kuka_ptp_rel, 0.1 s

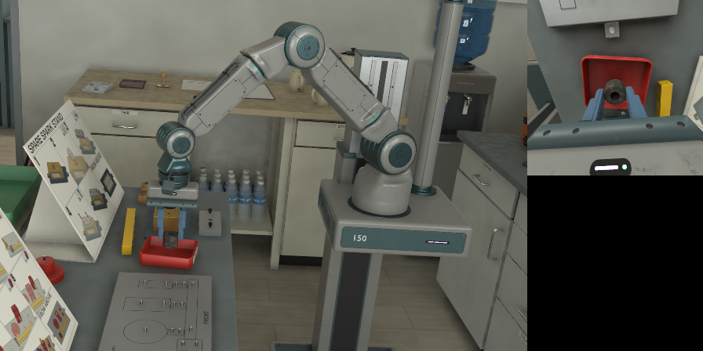R joints 72 42 4 90 -4 47 -67, 265 -530 64, 1 -1 -100, 2 -100 1, 34. Torso joints 489. Base. Camera 1688 -458 734, -94 8 -34, 6 99 9

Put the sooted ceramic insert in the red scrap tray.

PTP_REL {A1 -0.03, A2 0.57, A3 -0.05, A4 0.16, A5 -0.04, A6 -0.74, A7 0.02}
GRIP(24.2)
